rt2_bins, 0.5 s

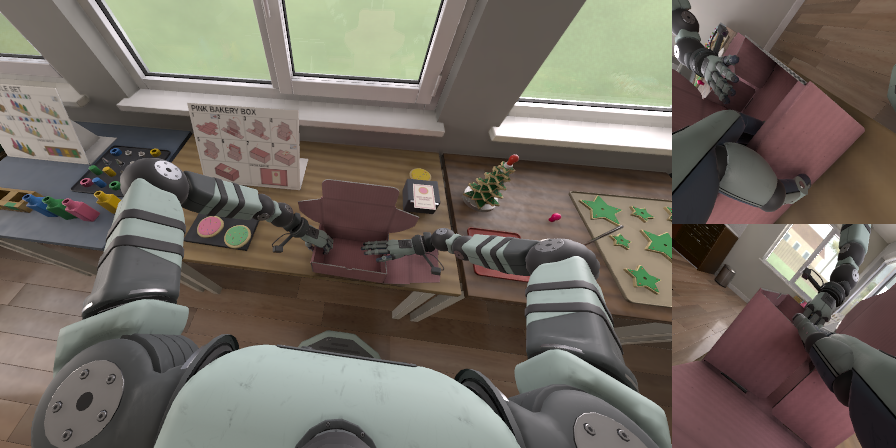R 432 -113 23, -19 42 -89, 3 90 42, 24, tips 46 87 63, 22 120 82, 3 129 86, -15 122 82. L 440 108 34, 0 -1 -100, 4 100 -1, 23, tips 13 -24 103, 17 -59 105, 3 -60 105, -10 -67 102. Base. Head 7 58. Camera 122 8 733, 52 7 -85, 12 -99 0

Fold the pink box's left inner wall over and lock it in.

0 128 128 128 128 128 128 173 128 128 128 128 128 128 128 128 128 128 129 127 128 130 132 117 129 128 246 129 121 126 128 134 126 128 134 127 128 131 128 128 128 128 128 128
